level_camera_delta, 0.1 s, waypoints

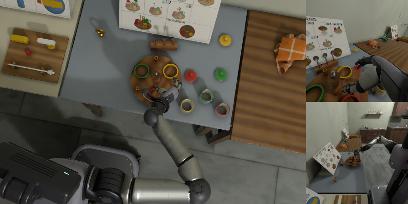R 47 1270 330, -22 73 65, 95 -1 33, 63, tips 13 2 105, 20 77 105, 5 77 105, -8 34 55. Base. Camera 1411, 0 98 20, 100 0 0

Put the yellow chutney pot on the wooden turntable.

R556535447501525501501t500499500i500501500m500501500r500501499 B499500501
